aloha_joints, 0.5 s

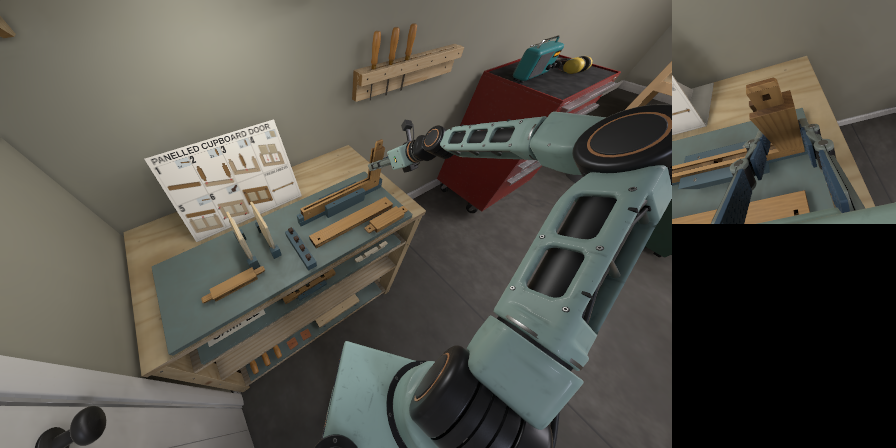R joints 30 57 51 91 -19 15 -39, 710 184 983, 48 54 -70, 75 -67 0, 44. Torso joints 395. Base. Camera -8 154 1525, 60 16 -79, 26 -97 0
[0.518, 0.999, 0.893, 1.585, -0.323, 0.254, -0.680, 0.32, 0.395, 0.000, 0.000, 0.000]

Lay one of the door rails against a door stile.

[0.518, 0.999, 0.893, 1.586, -0.324, 0.252, -0.680, 0.47, 0.395, 0.000, 0.000, 0.000]
